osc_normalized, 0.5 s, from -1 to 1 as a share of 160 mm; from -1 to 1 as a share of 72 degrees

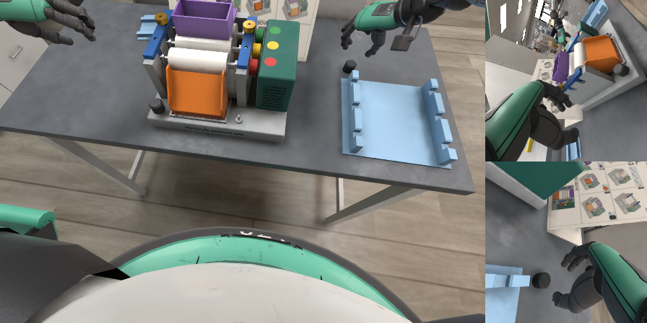R 670 -217 889, 28 -16 -95, 51 86 0, 46, tips 15 17 124, 24 77 125, 6 77 125, -10 40 66, -21 39 60. L 462 409 1012, 49 -9 -87, -26 93 -24, 37, tips 15 -21 124, 24 -73 126, 6 -74 126, -10 -40 66, -21 -39 59. Base. Head 9 60. Camera 107 10 1297, 40 8 -91, 15 -99 -2

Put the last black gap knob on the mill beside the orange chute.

[-0.040, 0.006, -0.140, 0.000, 0.000, 0.000, 0.05, 0.000, 0.000, 0.000, 0.000, 0.000, 0.000, 0.000, 0.000, 0.000, 0.000, 0.000, 0.000, 0.000, 0.000, 0.000, 0.000, 0.000, 0.000, 0.000, 0.000, 0.000, 0.22, 0.000, 0.000, 0.000, 0.000, 0.000, 0.000, 0.000, 0.000, 0.000, 0.000, 0.000, 0.000, 0.000, 0.000, 0.000, 0.000, 0.000, 0.000, 0.000, 0.000]
